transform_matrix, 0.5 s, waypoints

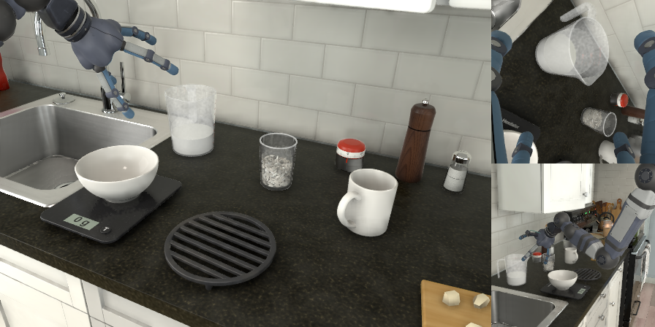R 559 108 1126, 72 14 -68, 42 -87 27, 150, tips 0 -86 147, 86 0 147, 0 86 146, -86 0 147. Base. Camera 251 -673 1352, 53 71 -46, 81 -59 2
matrix: 0.557 0.417 0.718 0.559 0.476 -0.869 0.136 0.108 0.681 0.266 -0.683 1.126; gripper: 0.150; thumb: 0.000 -0.086 0.147; index: 0.086 0.000 0.147; middle: 0.000 0.086 0.146; ring: -0.086 0.000 0.147
base: 0.000 0.000 0.000

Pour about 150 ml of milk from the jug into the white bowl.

matrix: 0.558 0.417 0.718 0.559 0.476 -0.869 0.134 0.107 0.680 0.267 -0.683 1.126
base: 0.029 0.096 -0.121
